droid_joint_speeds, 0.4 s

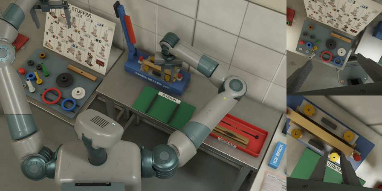R joints 92 48 -80 104 -86 100 -118, 597 -280 903, 0 0 -100, -10 -100 0, 33. L joints 135 20 -125 56 -47 102 -153, 681 230 1192, 0 0 -100, 0 -100 0, 128. Torso joints 570. Base. Camera -488 -181 2447, 53 1 -85, 0 -100 -2

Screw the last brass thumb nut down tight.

[0.01, 0.00, -0.01, -0.01, 0.01, -0.01, -0.07, 0.87, 0.00, 0.00, 0.00, 0.00, 0.00, 0.00, 0.00, 0.00, -0.001, 0.000, 0.000, 0.000]
